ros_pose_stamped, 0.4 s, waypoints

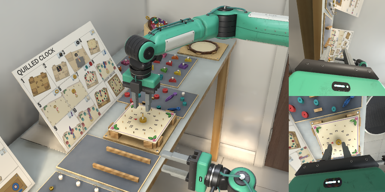R 636 5 89, 0 0 -100, -100 3 0, 34. L 476 189 59, 100 1 1, -1 1 100, 44. Base. Camera 207 874 768, 36 -75 -55, -91 -42 -3
right_pose: {position: {x: 0.6364, y: 0.0050, z: 0.0890}, orientation: {x: -0.696, y: 0.718, z: -0.002, w: 0.000}}
right_gripper: {position: 0.0336}
left_pose: {position: {x: 0.4757, y: 0.1887, z: 0.0594}, orientation: {x: 0.496, y: 0.501, z: 0.502, w: 0.502}}
left_gripper: {position: 0.0443}
base: {forward: 0.0000, left: 0.0000, turn_left: 0.000}

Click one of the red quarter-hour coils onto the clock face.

right_pose: {position: {x: 0.6988, y: -0.0710, z: 0.0935}, orientation: {x: -0.862, y: 0.508, z: -0.004, w: 0.002}}
right_gripper: {position: 0.0276}
left_pose: {position: {x: 0.4761, y: 0.1881, z: 0.0593}, orientation: {x: 0.496, y: 0.501, z: 0.502, w: 0.501}}
